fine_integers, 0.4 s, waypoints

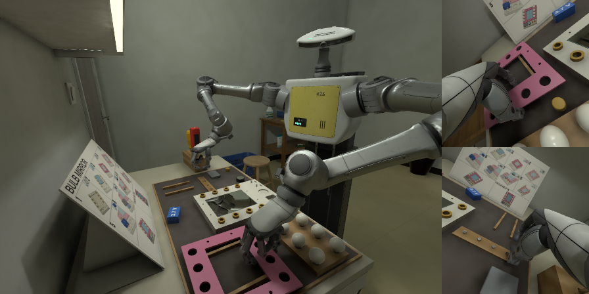R 549 -282 63, 22 10 -97, 95 -23 19, 2, tips 18 38 122, 19 64 124, 7 47 80, -11 44 71. L 681 191 27, -3 1 -100, -96 28 3, 48, tips 14 -20 134, 25 -84 135, 7 -84 135, -11 -43 68. Base. Camera 1000 444 426, -59 -75 -29, -77 63 -5
54889,-28217,6292,23914,19065,3670,150,1757,3785,12227,1881,6421,12391,656,4688,8020,-1087,4366,7140,68116,19056,2685,18686,-25013,-393,4751,1361,-2017,13381,2521,-8375,13536,676,-8402,13493,-1071,-4346,6759,0,0,0

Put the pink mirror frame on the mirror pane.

54873,-28226,6302,23929,19042,3653,120,1768,3708,12249,1859,6441,12389,643,4686,8028,-1086,4366,7151,68131,19077,4870,18690,-25026,-372,0,1407,-4400,13014,2438,-6389,13296,618,-6415,13181,-1070,-4398,6352,2,-4,-3
